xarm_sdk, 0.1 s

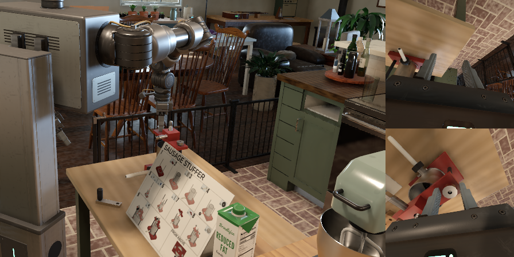R 545 -125 215, 0 0 -100, 87 49 0, 41. L 298 186 175, 43 -25 -87, 50 87 0, 56. Base. Camera -951 -851 852, 87 34 -36, 38 -92 7
right.set_servo_cartesian([545.4, -125.2, 215.2, 179.9, 0.2, 119.3])
right.set_gripper_position(315)
left.set_servo_cartesian([297.6, 185.7, 175.2, -179.8, 30.1, 150.1])
left.set_gripper_position(429)
base.move(0.0, 0.0, 0.0)

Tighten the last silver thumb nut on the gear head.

right.set_servo_cartesian([544.6, -125.0, 215.1, 179.9, 0.2, 119.4])
right.set_gripper_position(5)
left.set_servo_cartesian([297.6, 185.7, 175.0, -179.8, 30.1, 150.1])
